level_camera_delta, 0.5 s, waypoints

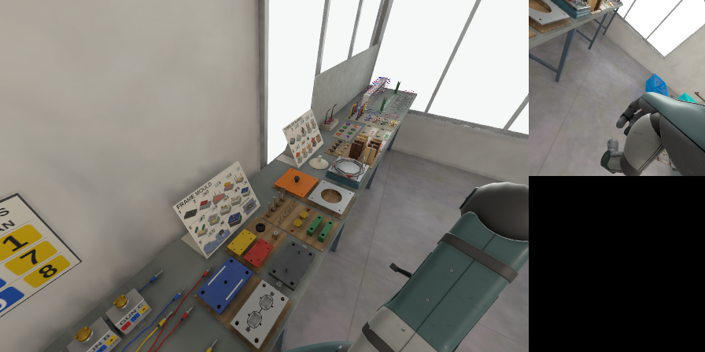R 505 807 358, -10 99 -8, 78 12 61, 12, tips 17 28 106, 18 66 107, 6 43 74. Base. Head -10 39. Camera 975, 0 63 78, 100 0 0

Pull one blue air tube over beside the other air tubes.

R501500500500500500501t501499500i500500500m500500500 B500500655
